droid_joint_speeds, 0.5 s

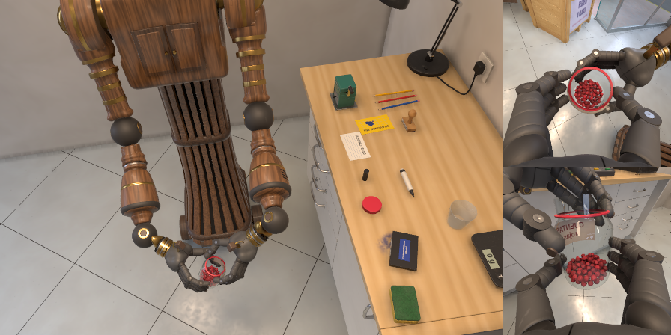R joints 23 -7 47 75 -48 -18, 667 18 -12, 52 78 -33, 85 -51 12, 63, tips 0 -42 145, 23 39 147, 0 39 147, -23 38 147. L joints 31 0 52 58 -71 14, 673 45 33, 25 -80 -54, -90 -40 17, 71, tips 0 49 145, 23 -32 147, 0 -40 147, -23 -36 146. Torso joints 917. Camera 1206 167 1165, -62 2 -79, 12 99 -7

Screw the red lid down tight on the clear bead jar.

[0.00, 0.00, 0.00, 0.00, 0.00, 0.00, 0.62, 0.000, 0.000, 0.000, 0.000, 0.000, 0.000, 0.000, 0.000, 0.000, 0.000, 0.000, 0.000, -0.06, 0.06, 0.16, 0.03, -0.08, 0.07, 0.21, 0.000, 0.017, 0.000, 0.000, -0.040, 0.000, 0.000, -0.026, 0.000, 0.000, -0.032, 0.000, 0.000]
